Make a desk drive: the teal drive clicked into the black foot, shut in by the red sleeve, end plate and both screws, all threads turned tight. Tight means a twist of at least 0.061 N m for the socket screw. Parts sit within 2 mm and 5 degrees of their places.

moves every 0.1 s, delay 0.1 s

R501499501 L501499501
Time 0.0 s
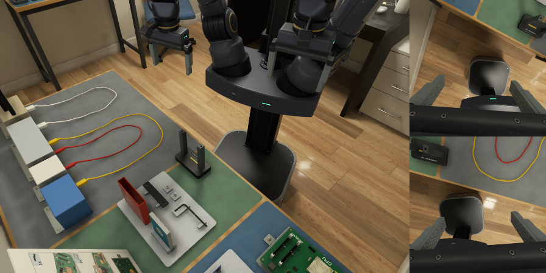C547 R475620436500600500411500546110e484540511 L555601389500600500411500546110e616539438

B502501496
B508504484
R500500500 L500500500 B515508469
B522512455
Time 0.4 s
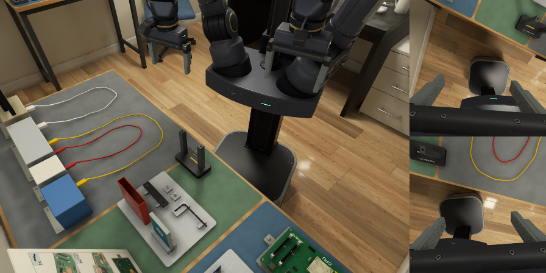C547 R474620437500600500413500549110e485540511 L552600387500600500413500549110e615539435

B529515442
B534517433
B537518427
B537518427
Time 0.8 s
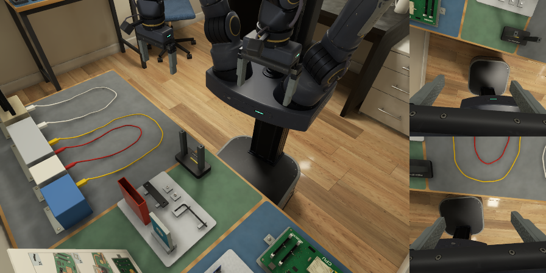C547 R463620439500600500423500563110e487540511 L532601377500600500423500563110e603539415

B536518428
B534517433
B529515442
B523512454
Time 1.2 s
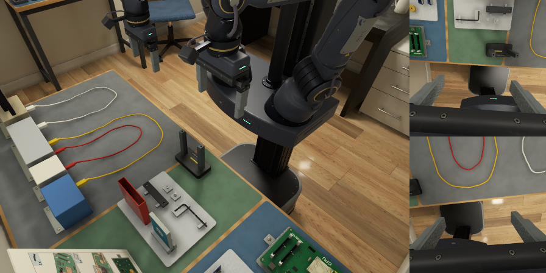C547 R452620445500600500437500578110e490540510 L507601370500600500437500578110e584539393

B515507470
B507504485
hold
hold
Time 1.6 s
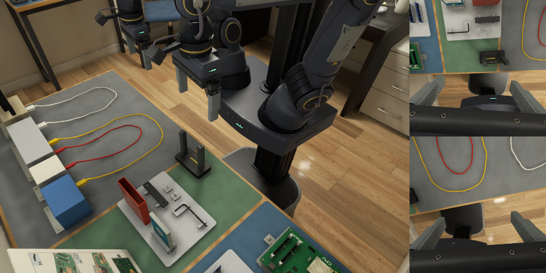C547 R448621448500600500443500582110e492540510 L497601369500600500443500582110e574539384

hold
hold
hold
hold
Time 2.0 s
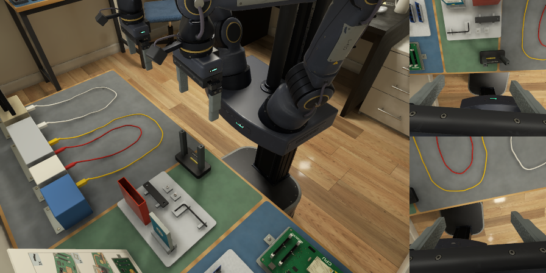C547 R449620448500600500443500582110e491540510 L497601369500600500443500582110e574539384

L497508492500509500460
L491517482500520500460
L485527472500529500460
L483532467500535500500
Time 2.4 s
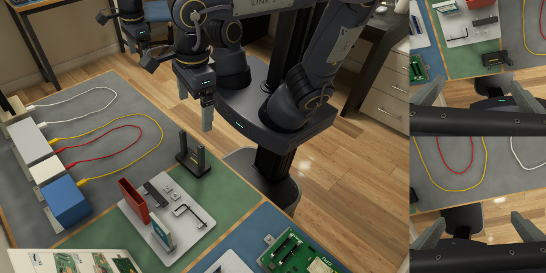C547 R449620448500600500443500582110e491540510 L494606364500600500460500591103e571539383

L482534465500538501460
L482535464500539501460
L482534464499538501460
L482534464499539501460
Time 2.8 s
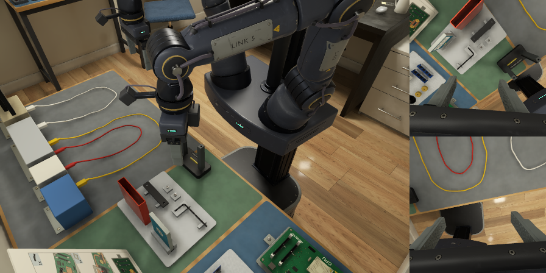C547 R449620448500600500443500582110e491540510 L487620349501600501513499599070e560544375

L481535463499540501460
L483532466499536501466
L486526473499530500500
L490519480499522500500
